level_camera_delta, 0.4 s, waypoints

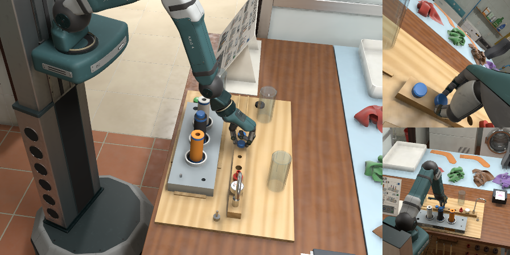R 194 1039 1108, 0 100 0, 94 0 -33, 11, tips 15 28 124, 15 65 125, 7 43 69. Base. Camera 1096, 2 66 75, 100 -3 0

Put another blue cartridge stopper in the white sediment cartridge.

R485440511500499500489t501513496i502487496m500500496 B500500500
